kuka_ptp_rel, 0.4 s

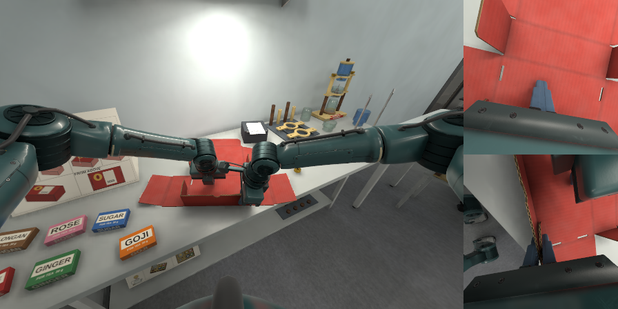R joints 96 28 -110 106 79 -58 -9, 460 -41 42, 23 20 -95, 97 0 23, 8. L joints 97 17 -119 86 75 -56 77, 564 65 18, 39 -1 -92, 0 -100 1, 0. Torso joints 293. Base. Camera 115 -2 476, 80 -1 -60, -2 -100 0

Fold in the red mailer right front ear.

R: PTP_REL {A1 -0.16, A2 1.29, A3 0.15, A4 -0.64, A5 0.89, A6 0.40, A7 -2.09}
R: GRIP(34.5)
L: PTP_REL {A1 0.04, A2 -0.02, A3 0.00, A4 0.06, A5 -0.03, A6 -0.04, A7 0.08}
